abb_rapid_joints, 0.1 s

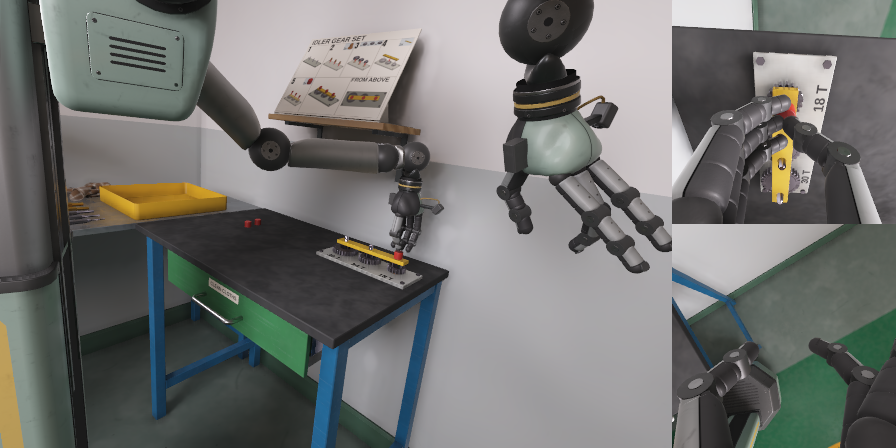R joints 119 87 -115 127 -74 -14 -137, 477 -426 1066, 42 -3 -91, -9 -100 -1, 50, tips 0 -35 145, 23 102 129, 0 33 147, -23 103 129. L joints 41 -13 -12 55 -11 -97 47, 658 25 882, 1 0 -100, -95 -32 -1, 0, tips 0 7 144, 23 -3 146, 0 -7 147, -23 -2 146. Torso joints 815. Base. Camera 36 -644 1153, 51 82 -25, 86 -49 11
T_ROB_R: MoveAbsJ [118.6,87.2,-114.9,126.7,-73.6,-14.2,-137.2], vmax, fine, tool0;
T_ROB_R: g_MoveTo 49.5;
T_ROB_R: Set_thumb [0.0,-34.6,144.8];
T_ROB_R: Set_index [23.0,102.4,129.3];
T_ROB_R: Set_middle [0.0,32.6,146.8];
T_ROB_R: Set_ring [-23.0,102.8,128.8];
T_ROB_L: MoveAbsJ [41.4,-13.1,-12.2,55.0,-11.2,-97.4,47.5], vmax, fine, tool0;
T_ROB_L: g_MoveTo 0.0;
T_ROB_L: Set_thumb [0.0,7.4,144.4];
T_ROB_L: Set_index [23.0,-3.1,145.8];
T_ROB_L: Set_middle [0.0,-6.8,147.3];
T_ROB_L: Set_ring [-23.0,-1.7,145.9];
Set_torso [815.5];
Set_base [0.0,0.0,0.0];

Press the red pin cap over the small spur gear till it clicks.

T_ROB_R: g_MoveTo 49.8;
T_ROB_R: Set_thumb [0.0,-34.3,144.8];
T_ROB_R: Set_index [23.0,103.1,129.4];
T_ROB_R: Set_middle [0.0,32.5,146.7];
T_ROB_R: Set_ring [-23.0,102.7,128.7];
T_ROB_L: MoveAbsJ [41.3,-13.0,-12.3,54.5,-11.1,-96.9,47.4], vmax, fine, tool0;
T_ROB_L: Set_thumb [0.0,5.3,143.5];
T_ROB_L: Set_index [23.0,-3.4,146.0];
T_ROB_L: Set_middle [0.0,-3.2,146.0];
T_ROB_L: Set_ring [-23.0,-1.9,146.1];
Set_base [0.0,-0.2,0.0];
